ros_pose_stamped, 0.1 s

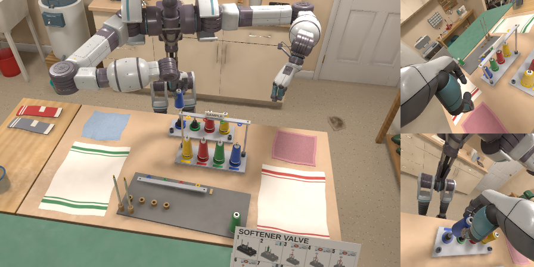R 325 11 243, -2 0 -100, -81 59 1, 32, tips 21 32 153, 34 85 155, 9 85 154. L 524 454 335, 0 0 -100, -77 64 0, 15, tips 24 -33 134, 26 -82 136, 8 -55 93. Base. Camera 1786 -71 1372, -71 9 -69, 12 99 1
right_pose: {position: {x: 0.3252, y: 0.0110, z: 0.2428}, orientation: {x: 0.452, y: -0.892, z: -0.003, w: 0.009}}
right_gripper: {position: 0.0323}
right_thumb: {thumb_x: 0.0212, thumb_y: 0.0324, thumb_z: 0.1534}
right_index: {index_x: 0.0335, index_y: 0.0851, index_z: 0.1546}
right_middle: {middle_x: 0.0093, middle_y: 0.0852, middle_z: 0.1544}
left_pose: {position: {x: 0.5241, y: 0.4543, z: 0.3348}, orientation: {x: 0.424, y: -0.906, z: -0.001, w: 0.000}}
left_gripper: {position: 0.0146}
left_thumb: {thumb_x: 0.0238, thumb_y: -0.0335, thumb_z: 0.1336}
left_index: {index_x: 0.0256, index_y: -0.0825, index_z: 0.1356}
left_middle: {middle_x: 0.0085, middle_y: -0.0545, middle_z: 0.0929}
base: {forward: 0.0000, left: 0.0000, turn_left: 0.000}

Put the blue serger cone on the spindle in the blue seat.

right_pose: {position: {x: 0.3252, y: 0.0110, z: 0.2166}, orientation: {x: 0.452, y: -0.892, z: -0.003, w: 0.009}}
right_gripper: {position: 0.0179}
right_thumb: {thumb_x: 0.0218, thumb_y: 0.0449, thumb_z: 0.1508}
right_index: {index_x: 0.0327, index_y: 0.0790, index_z: 0.1534}
right_middle: {middle_x: 0.0091, middle_y: 0.0788, middle_z: 0.1525}
left_pose: {position: {x: 0.5240, y: 0.4542, z: 0.3350}, orientation: {x: 0.424, y: -0.906, z: -0.001, w: 0.000}}
left_thumb: {thumb_x: 0.0239, thumb_y: -0.0330, thumb_z: 0.1334}
left_index: {index_x: 0.0253, index_y: -0.0824, index_z: 0.1355}
left_middle: {middle_x: 0.0084, middle_y: -0.0546, middle_z: 0.0930}
base: {forward: 0.0001, left: 0.0000, turn_left: 0.000}
